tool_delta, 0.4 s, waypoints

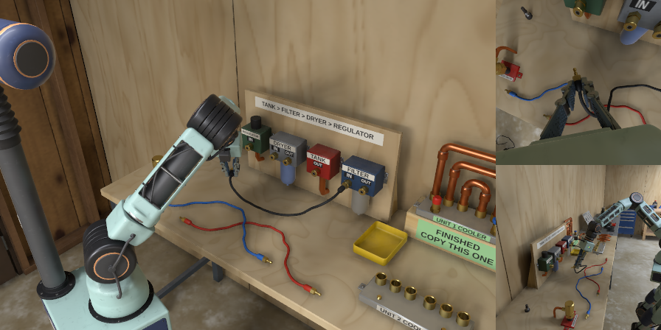R -92 839 1338, 4 90 42, 100 0 -10, 16. Base. Camera 992, -2 52 85, 100 4 0

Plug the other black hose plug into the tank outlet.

R444636456482502539484 B500500500
